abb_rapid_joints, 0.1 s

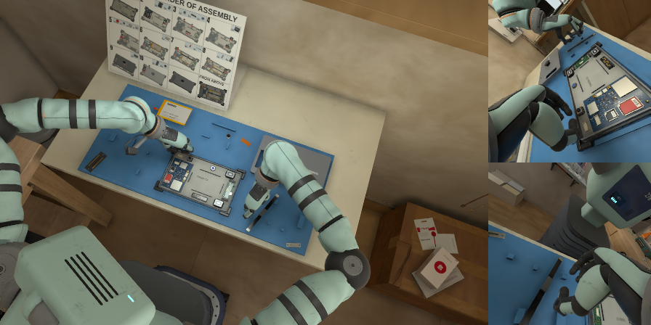R joints 87 58 -73 93 164 -119 -60, 445 -181 42, 2 -9 -100, -91 41 -5, 15, tips 14 20 90, 14 59 92, 5 36 62. L joints 102 62 -93 102 126 -44 -12, 517 85 46, 0 0 -100, -28 96 0, 2, tips 15 -29 91, 15 -50 92, 6 -36 62. Torso joints 196. Base. Camera 197 -206 996, 35 10 -93, 36 -93 3
T_ROB_R: MoveAbsJ [87.5,58.4,-72.6,93.2,163.7,-119.0,-59.9], vmax, fine, tool0;
T_ROB_R: g_MoveTo 14.9;
T_ROB_R: Set_thumb [13.9,20.1,90.3];
T_ROB_R: Set_index [14.0,58.9,91.5];
T_ROB_R: Set_middle [5.2,36.5,61.9];
T_ROB_L: MoveAbsJ [102.1,62.1,-93.3,102.2,125.8,-44.3,-12.3], vmax, fine, tool0;
T_ROB_L: g_MoveTo 1.5;
T_ROB_L: Set_thumb [14.7,-29.2,90.6];
T_ROB_L: Set_index [15.0,-50.3,91.8];
T_ROB_L: Set_middle [5.7,-36.3,62.5];
Set_torso [195.5];
Set_base [0.0,0.0,0.0];

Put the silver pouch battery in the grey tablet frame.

T_ROB_R: MoveAbsJ [87.5,58.5,-72.6,93.2,163.7,-119.1,-60.0], vmax, fine, tool0;
T_ROB_R: g_MoveTo 15.1;
T_ROB_R: Set_thumb [13.5,19.9,90.3];
T_ROB_R: Set_index [13.6,58.9,91.4];
T_ROB_R: Set_middle [5.2,36.4,61.9];
T_ROB_L: MoveAbsJ [110.7,63.5,-105.5,103.9,108.8,-34.1,14.9], vmax, fine, tool0;
T_ROB_L: g_MoveTo 1.9;
T_ROB_L: Set_thumb [14.6,-29.3,90.6];
T_ROB_L: Set_index [14.8,-50.3,91.8];
T_ROB_L: Set_middle [5.7,-36.4,62.7];
Set_base [0.2,0.0,0.0];
